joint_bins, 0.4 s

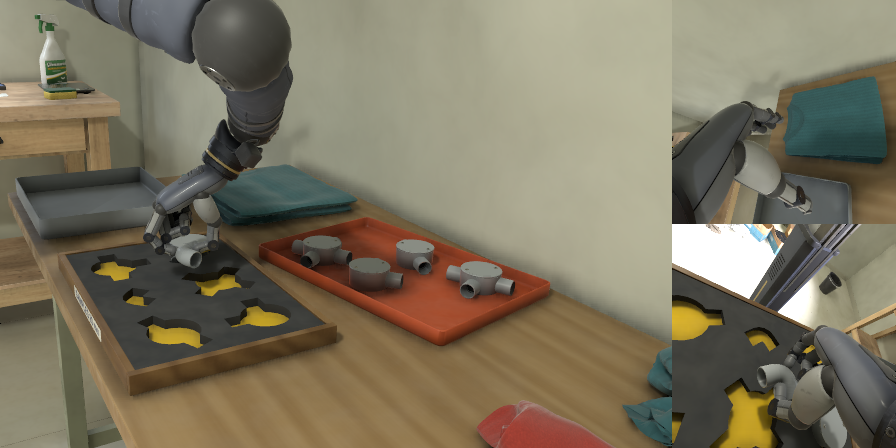R joints -14 74 -21 117 95 -76 -108, 228 -323 68, 1 0 -100, -65 76 -1, 12, tips 18 28 107, 18 64 108, 6 45 63, -10 42 56, -22 42 51. L joints 86 3 -78 91 49 -97 81, 541 -95 337, 0 0 -100, -100 0 0, 96, tips 15 12 123, 21 -106 124, 4 -106 125, -13 -107 122, -28 -104 102. Torso joints 812. Base. Camera -498 -926 433, 85 42 -32, 45 -89 4

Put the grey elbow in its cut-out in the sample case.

116 128 107 160 92 125 120 0 128 128 128 128 128 128 128 128 128 128 128 128 128 128 128 128 128 128 128 128 128 128 255 128 128 128 128 128 128 128 128 128 128 128 128 128 128 128 128 128 128 128
